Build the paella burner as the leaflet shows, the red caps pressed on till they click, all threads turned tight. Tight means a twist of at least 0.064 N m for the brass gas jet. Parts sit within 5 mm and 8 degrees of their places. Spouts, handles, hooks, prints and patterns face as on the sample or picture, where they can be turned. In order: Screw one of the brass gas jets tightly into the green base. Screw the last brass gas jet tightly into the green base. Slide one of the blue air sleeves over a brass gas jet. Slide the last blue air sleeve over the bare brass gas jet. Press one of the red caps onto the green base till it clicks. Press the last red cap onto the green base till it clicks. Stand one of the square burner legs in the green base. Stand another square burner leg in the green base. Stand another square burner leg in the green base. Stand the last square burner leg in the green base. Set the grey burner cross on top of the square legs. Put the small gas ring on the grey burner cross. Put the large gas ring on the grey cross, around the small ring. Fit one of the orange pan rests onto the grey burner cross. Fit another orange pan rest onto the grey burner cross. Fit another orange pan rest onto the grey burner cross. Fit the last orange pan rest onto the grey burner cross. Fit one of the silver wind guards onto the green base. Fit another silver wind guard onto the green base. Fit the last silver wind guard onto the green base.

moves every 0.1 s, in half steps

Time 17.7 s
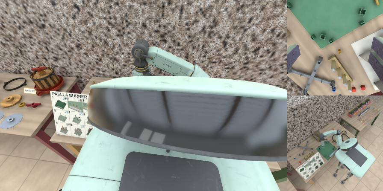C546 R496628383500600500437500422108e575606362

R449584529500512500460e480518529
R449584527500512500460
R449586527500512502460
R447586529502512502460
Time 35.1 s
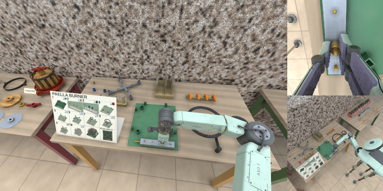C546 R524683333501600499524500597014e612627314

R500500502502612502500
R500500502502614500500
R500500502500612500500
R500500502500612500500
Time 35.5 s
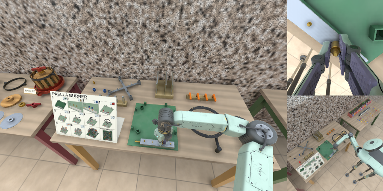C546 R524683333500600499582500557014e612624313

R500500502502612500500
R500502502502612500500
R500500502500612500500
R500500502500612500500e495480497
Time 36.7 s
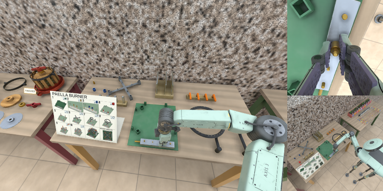C546 R524683334500600500515500401014e611610310

hold
R500500500500492500510
R500500500500478500509
R500502500500442500500
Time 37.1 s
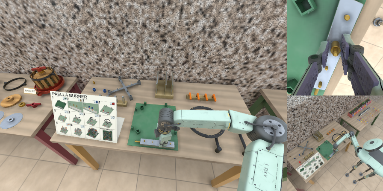C546 R524683334500600500527500404023e611610310

R500502500500410500500
R500500500500394500500e503536510
R500498500500388500500
R500500500500388500500
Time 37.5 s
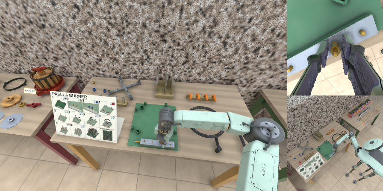C546 R524683334500600500586500450023e612617312

R500500500500388500500
R500500500500388500500
R500502500500388500500
R500500500502386500500
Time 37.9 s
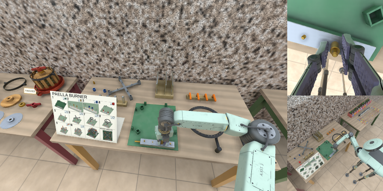C546 R524684334500600500596500529023e612622313

R500500500502388500500e497528506
R500500500500390500500
R500502500500388498500
R500500500500390500500
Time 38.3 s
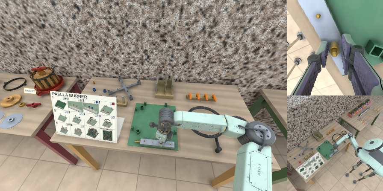C546 R524684334500600500554500584023e612627314

R500500500500388500500
R500500500500390500500
R500500500500388500500
R500500500500388500500
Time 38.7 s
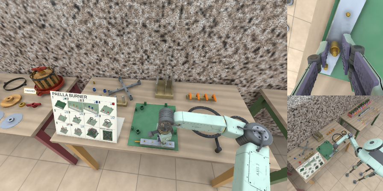C546 R524684334500600500466500594023e612630314

R500500500500388500500
R500500500500388500500e498518502
R500500500500388500500
R500500500500386500500
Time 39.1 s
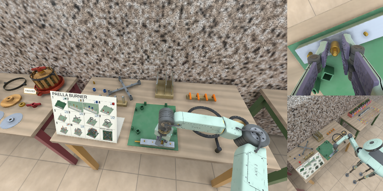C546 R524684334500600500413500549023e612633315

R500500500502388500500
R500500500502390500500
R500500500500400500477
R500500500500442500500
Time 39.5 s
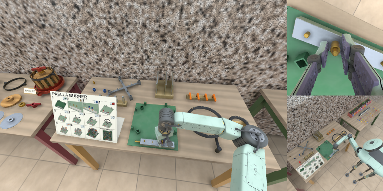C546 R524683334499600500406499466021e612636315

R500500500500496500500
R500500500500552500500e500500500
R500500500500592500500
R498500500500608500500
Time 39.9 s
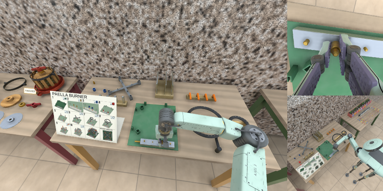C546 R524684334500600500400500508014e612635315

R498500500500612500500
R498500500500612500500e500490500
R498500502500610500500
R498500502500612502500
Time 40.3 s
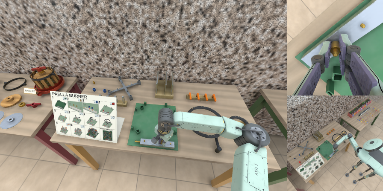C546 R524684333501600500438501578014e612632315

R498500502500612502500
R498500502500610500500
R498500502502612500500
R498500502502612500500e504488497
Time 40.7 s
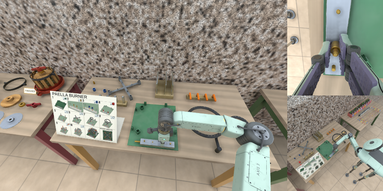C546 R524684333501600500514500599014e612628314

R500500502502610502500
R500500502502612500500
R500500502500612500500
R500500502500612500500
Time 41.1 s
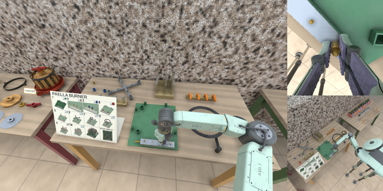C546 R524684333500600499576500565014e612625313

R500500502502612500500
R500500502502612500500e499480496
R500500502500612500500
R500500502500612500500
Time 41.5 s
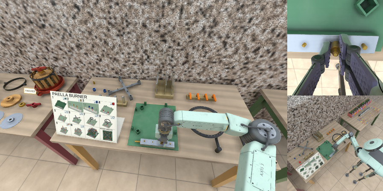C546 R524684333499600499598500481014e612621313

R500500502500614498500
R502500502500614498500
R502500502500610500500
R502500500500612500500e495478495
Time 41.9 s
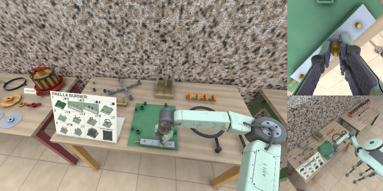C546 R524684334499600500553500415014e612615311

R500500500500604498510
R500500500500560498509
R500500500500506500500
R500500500500448500500
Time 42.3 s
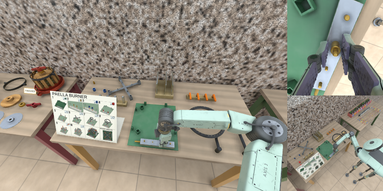C546 R524684334500600500526500403023e611612311

R500500500500410500500
R500500500500392500500
R500500500500390500500
R500500500500390500500
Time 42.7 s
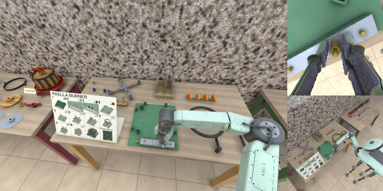C546 R524684334500600500586500449023e612617312

R500500500500388500500e501532508
R500500500500390500500
R500502500500392500500
R500500500502390500500
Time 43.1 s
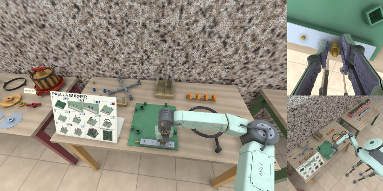C546 R524684334500600499599500517023e612622313

R500500500500388500500
R500500500500388500500
R500502500500388500500
R500500500500390500500e499524504
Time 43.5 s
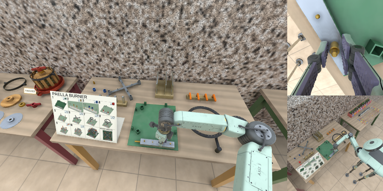C546 R524684334500600500546500589023e612626314

R500500500500388500500
R500500500500392500500
R500500500500392500500
R500500500500392500500
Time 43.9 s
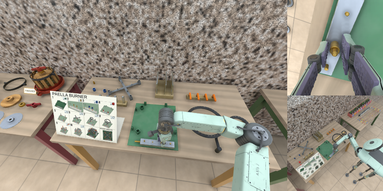C546 R524684334500600500479500598023e612630314

R500500500502390500500
R500500500502388500500
R500500500500388500500e498518502
R500500500500388498500
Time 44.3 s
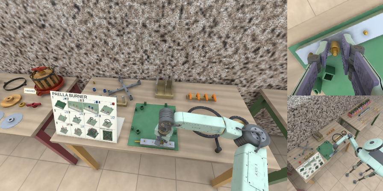C546 R524684334500600500410500543023e612633315

R500500500500390500500
R500500500500390500500
R500500500500398500500
R500500500500436500500
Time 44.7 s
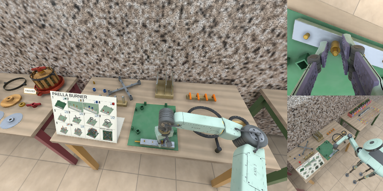C546 R524684334500600500405500470023e612636315

R500500500500474500500
hold
hold
R500500500500510500477
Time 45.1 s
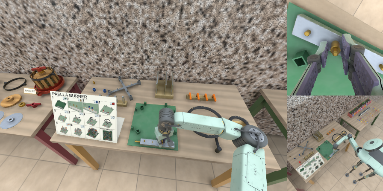C546 R524684334500600500406500466023e612636315

R500500500500522500500
R500500500500556500500e500498500
R500500500500590500500
R500500500500608500500
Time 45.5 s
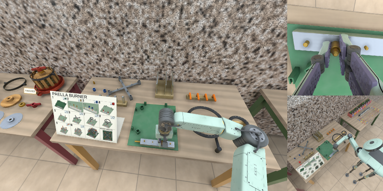C546 R524684334500600500401500513014e612635315

R498500500500610500500
R498500500500610500500e500492500
R498500500500612500500
R498500502500612500500
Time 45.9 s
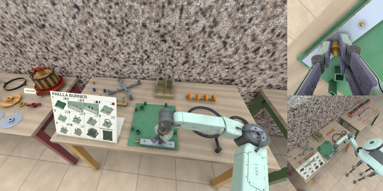C546 R524684333501600500442500581014e612632315

R498500502500610500500
R498500502502610502500
R498500502502610502500
R498500502500612500500e502488498
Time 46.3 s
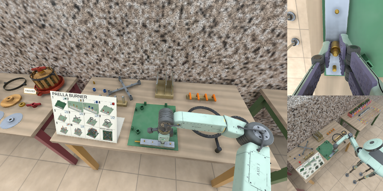C546 R524684333500600500518500598014e612629314

R498500502500612500500
R500500502502612500500
R500500502502612500500
R500500502502612500500
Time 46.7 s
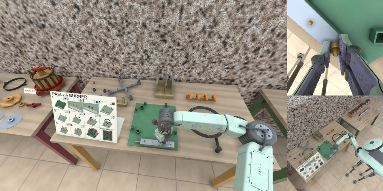C546 R524684333500600499584500554014e612625313

R500500502500610500500e498486498
R500500502500612500500
R500500502500612500500
R500500502502612500500
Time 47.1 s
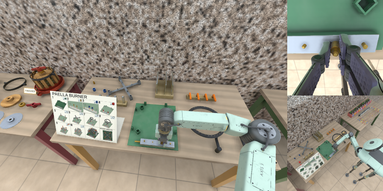C546 R524684333499600499597500476014e612621313

R500500502500612498500
R500500502500612498500
R500500502500608500500
R500500500502582500500e499486496
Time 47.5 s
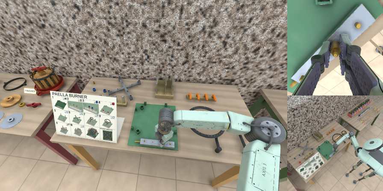C546 R524684334500600500559500419014e611615311

R500500500500556500500
R500500500498528500500
hold
hold
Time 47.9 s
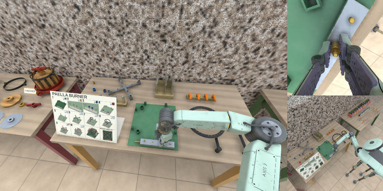C546 R524684334499600500536500407014e611614311

R500500500500514500500
R500500500500526500500
R500500500500522500500
hold
